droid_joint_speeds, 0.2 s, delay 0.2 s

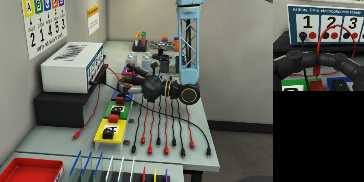R joints -28 65 6 120 17 -98 87, 723 332 143, 97 24 4, 24 -97 0, 0, tips 0 -13 156, 30 126 156, 0 8 159, -30 126 156. Torso joints 580. Base. Camera 214 1235 550, 39 -83 -39, -90 -44 2

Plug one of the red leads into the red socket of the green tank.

[0.00, 0.05, 0.00, -0.01, 0.00, -0.03, 0.01, 1.00, 0.000, 0.000, 0.000, 0.000, 0.000, 0.000, 0.000, 0.000, 0.000, 0.000, 0.000, 0.000, 0.000, 0.000, 0.000, 0.00]
